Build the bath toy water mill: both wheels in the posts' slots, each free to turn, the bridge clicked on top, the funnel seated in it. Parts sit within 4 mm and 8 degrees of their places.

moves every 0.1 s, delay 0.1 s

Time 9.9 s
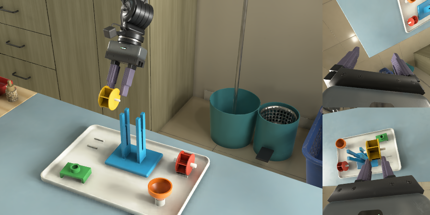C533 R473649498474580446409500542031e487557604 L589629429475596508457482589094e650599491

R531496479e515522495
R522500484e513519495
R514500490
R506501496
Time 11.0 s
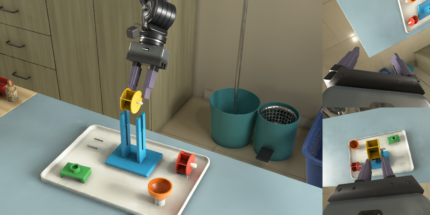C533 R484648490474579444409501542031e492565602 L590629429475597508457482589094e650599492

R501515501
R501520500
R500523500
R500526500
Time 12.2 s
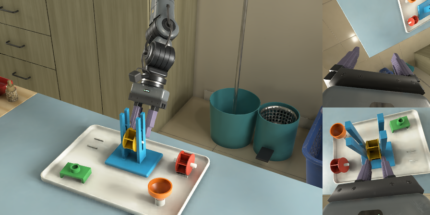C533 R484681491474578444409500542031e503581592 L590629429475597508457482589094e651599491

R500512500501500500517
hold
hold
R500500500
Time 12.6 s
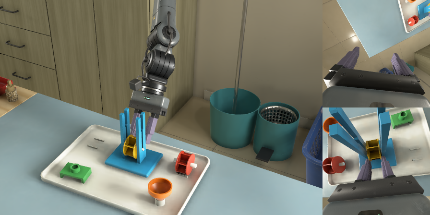C533 R484684491474579444409500542031e505582591 L590629429475597508457482589094e651599491

hold
hold
hold
hold
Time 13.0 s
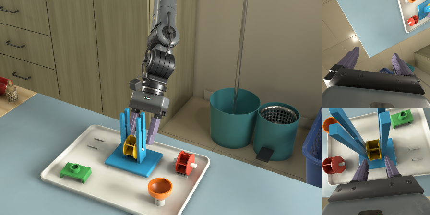C533 R484684491474579444409500542048e505582591 L590629429475597508457482589094e650599491

hold
hold
hold
R503500507500500500508
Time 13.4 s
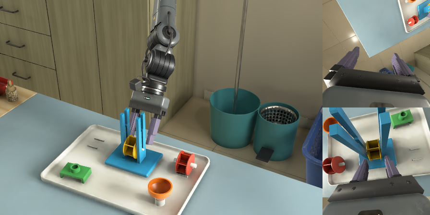C533 R484684491474579444409500542048e505582590 L590629429475597508457482589094e650599491

R510499512
R527498506501500499500
R542496495502501499500
R550495484502501499500
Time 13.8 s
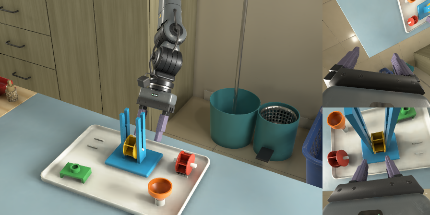C533 R495683492475580445409500542056e508583593 L589629429475596508457482589094e650599492

R550494480503500499500
R545494480503500499500e524515489
R538495483502501499500e523513489
R528497489e516509491
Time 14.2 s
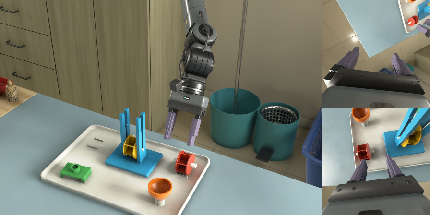C533 R515680484476582449410500543056e518589589 L590629429475597508457482589094e651600491

R516498493501500499500e509505494
R507499497
hold
hold
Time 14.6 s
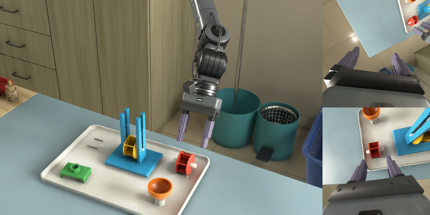C533 R519680482476583449410500543056e521590587 L590629429475597508457482589094e651599491

hold
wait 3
R499505499
R498510497
R498515495
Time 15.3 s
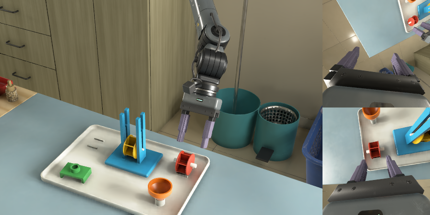C533 R519681482476583450410500543056e521590587 L590629429475597508457482589094e651599491

R498517495
R498515496
R498510498
R499505499
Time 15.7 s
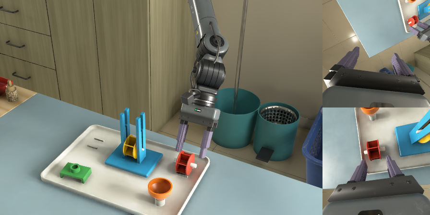C533 R518687480476583449410500543056e522592583 L590629429475597508457482589094e651599491

hold
hold
R500500500500500501460
R500500500500500501460
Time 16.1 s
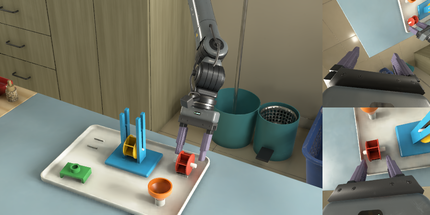C533 R518689480476583449410500543056e522593582 L590629429475597508457482589094e651599491

R500500500500500500460
hold
R499500501500500500460
R500500500500500500490
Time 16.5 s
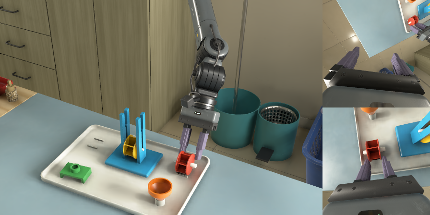C533 R518689480476583449410500543031e522593582 L590629429475597508457482589094e650599491

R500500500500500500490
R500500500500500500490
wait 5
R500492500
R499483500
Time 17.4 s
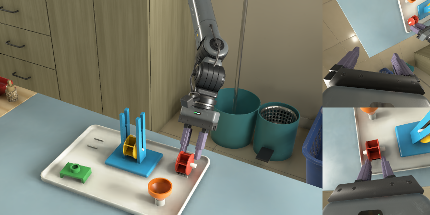C533 R518688480476583449410500543031e522593582 L590629429475597508457482589094e650599491

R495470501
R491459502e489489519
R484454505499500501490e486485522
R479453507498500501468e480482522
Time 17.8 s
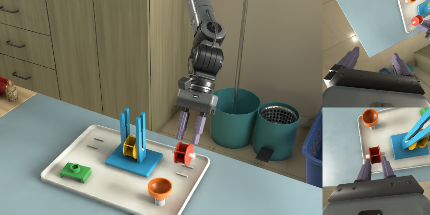C533 R515674481476583449410500543032e518589587 L590629429475596508458482589094e650599491

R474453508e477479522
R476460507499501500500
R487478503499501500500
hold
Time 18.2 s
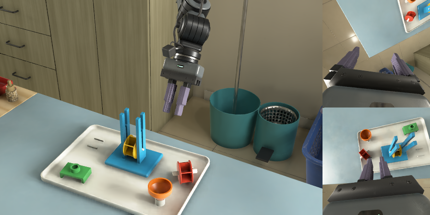C533 R505655484475581448410500544020e509581597 L589629429475596508458482589094e650599492

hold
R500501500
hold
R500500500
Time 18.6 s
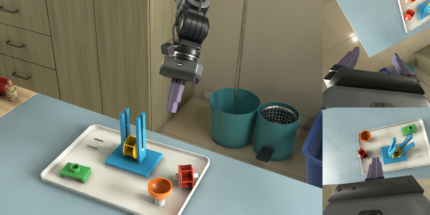C533 R505655484475581448410500544000e509580597 L590629429475597508457482589094e650599492

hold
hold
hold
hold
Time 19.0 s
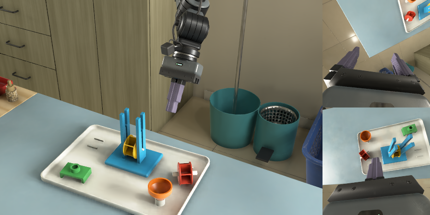C533 R505655484475581448410500544000e508580597 L590629429475597508457482589094e650599492

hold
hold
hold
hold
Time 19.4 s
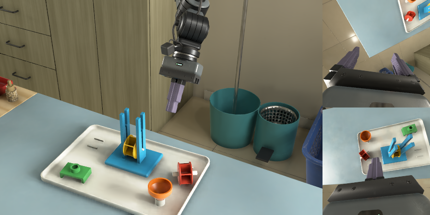C533 R505655484475581448410500544000e508580597 L590629429475597508457482589094e650599492

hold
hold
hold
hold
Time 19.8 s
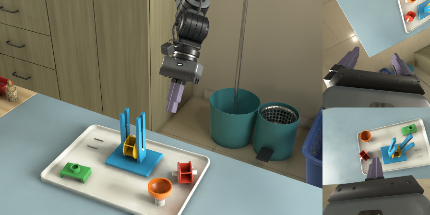C533 R505655484475581448410500544000e508580597 L590629429475597508457482589094e650599492

R501503498500498500540
R503508496500495499540
R505515493500490499540
R506522491501486499540
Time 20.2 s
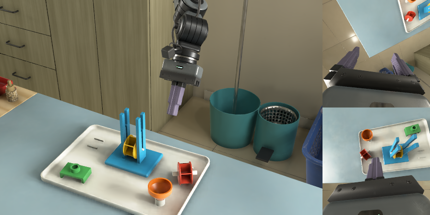C533 R506659482479581446407501536005e507581596 L590629429475597508457482589094e650599492

R508525489501484499540
R509526488500483499537
R509527489501483498500
R508527489501483498500
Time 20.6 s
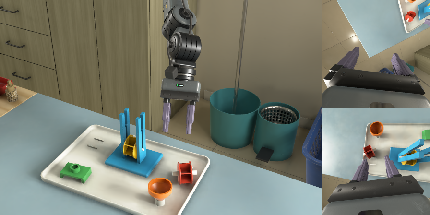C533 R509669478492582443401501515055e504582590 L590629429475597508457482589094e651599492

R507523490501485499500
R507519493501487499500e498506483
R504514495500491499500
R502508497500495499500
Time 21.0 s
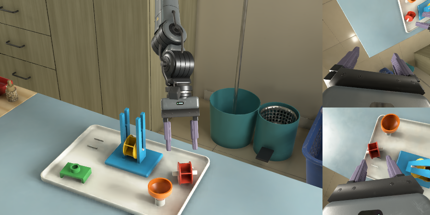C533 R512678474506583444400503494056e502585581 L590629429475597508457482589094e650599492

R501503499
R501501500
hold
hold
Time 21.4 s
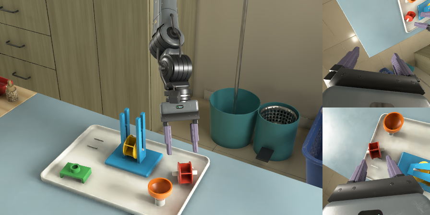C533 R513680473508583445400504491056e502586579 L590629429475597508457482589094e650599492

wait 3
R500505499500500501500
R500510497
R501515495500500502500
R500518495499500503500
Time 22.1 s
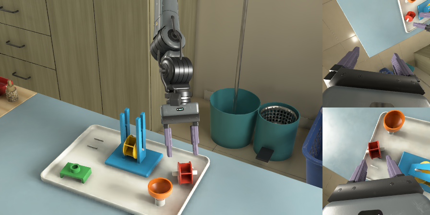C533 R513682473508583445400503491056e502587578 L590629429475597508457482589094e650599492

R501515496
R501511498
hold
R500501499
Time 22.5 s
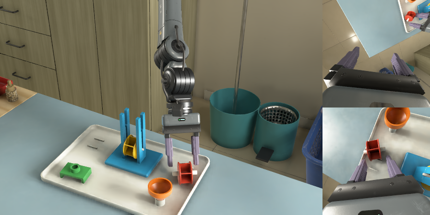C533 R513689471505583444400500491056e505589574 L590629429475597508457482589094e650599492

hold
R499500500500500501460
R500500500500500501460
R500500501500500500460
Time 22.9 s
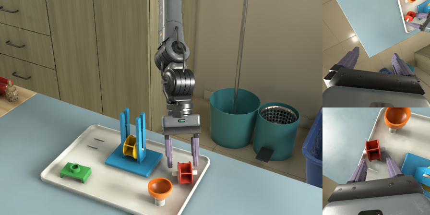C533 R513689471505583444400500491056e505589574 L590629429475597508457482589094e650599492

hold
hold
R500500500500500500460
R500500500500500500468
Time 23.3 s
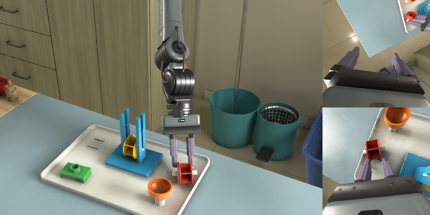C533 R513689471505583444400500491031e505589574 L590629429475597508457482589094e650599492

hold
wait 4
R500493500
R500484500500501500500
R496470502500503500500e494492516
